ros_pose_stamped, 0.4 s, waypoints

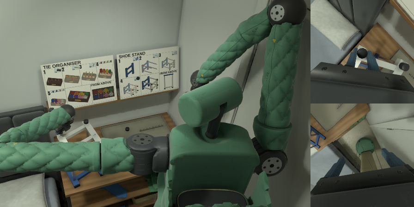R 444 -15 580, 0 0 -100, 0 -100 0, 110. L 547 697 331, 27 33 -90, 77 -64 0, 29. Base. Camera -689 285 1579, 77 -7 -64, -3 -100 7
right_pose: {position: {x: 0.4443, y: -0.0147, z: 0.5805}, orientation: {x: 1.000, y: 0.000, z: -0.001, w: 0.001}}
right_gripper: {position: 0.1100}
left_pose: {position: {x: 0.5474, y: 0.6971, z: 0.3311}, orientation: {x: -0.885, y: -0.411, z: -0.198, w: 0.094}}
left_gripper: {position: 0.0289}
base: {forward: 0.0000, left: 0.0000, turn_left: 0.000}

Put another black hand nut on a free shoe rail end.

right_pose: {position: {x: 0.4438, y: -0.0148, z: 0.5807}, orientation: {x: 1.000, y: 0.000, z: -0.002, w: 0.001}}
left_pose: {position: {x: 0.5466, y: 0.6971, z: 0.3217}, orientation: {x: -0.885, y: -0.412, z: -0.198, w: 0.094}}
left_gripper: {position: 0.0004}
